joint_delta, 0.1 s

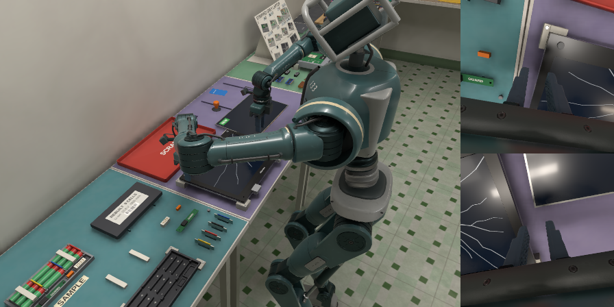R joints 86 58 -109 119 -104 72 -111, 372 -237 72, 0 -1 -100, -8 -100 1, 26. L joints 86 33 -105 91 86 -73 54, 485 148 76, 0 0 -100, -8 -100 0, 26. Torso joints 405. Base. Camera -59 1031 937, 33 -73 -60, -92 -40 -1

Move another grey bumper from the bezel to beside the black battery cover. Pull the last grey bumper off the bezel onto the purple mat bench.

R500432527394547505453500 L494440518409516488468500 B500500500
